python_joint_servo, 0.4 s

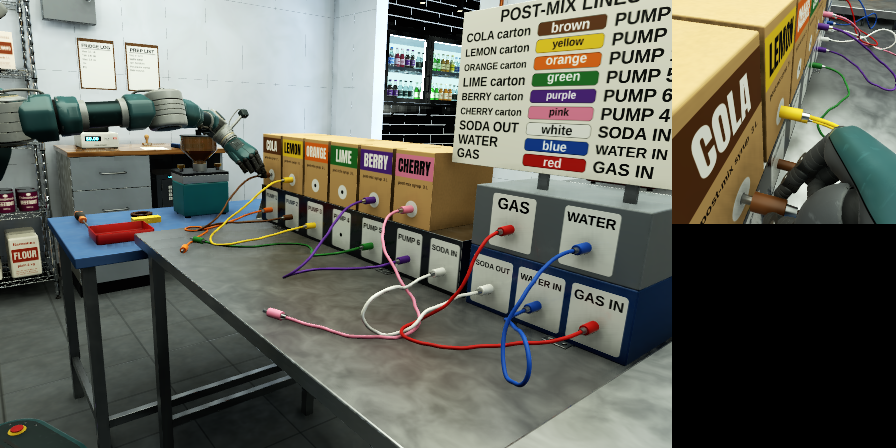R joints 97 28 -107 55 -124 97 -26, 725 -339 991, 49 -25 -84, -44 -90 1, 3, tips 15 36 125, 15 62 126, 6 45 63, -10 43 56, -22 42 51. Torso joints 654. Base. Camera -517 -1313 1195, 85 47 -23, 49 -87 3
arm.servo_j([1.688, 0.491, -1.863, 0.969, -2.165, 1.692, -0.459])
arm.gripper.move(0.003)
arm.move_thumb(0.015, 0.036, 0.125)
arm.move_index(0.015, 0.062, 0.126)
arm.move_middle(0.006, 0.045, 0.063)
arm.move_ring(-0.010, 0.043, 0.056)
arm.move_little(-0.022, 0.042, 0.051)
torso.move(0.654)
base.move(0.000, 0.000, 0.000)

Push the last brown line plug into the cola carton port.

arm.servo_j([1.687, 0.488, -1.863, 0.961, -2.166, 1.688, -0.462])
arm.gripper.move(0.000)
arm.move_thumb(0.020, 0.060, 0.114)
arm.move_index(0.020, 0.037, 0.116)
arm.move_little(-0.021, 0.041, 0.051)
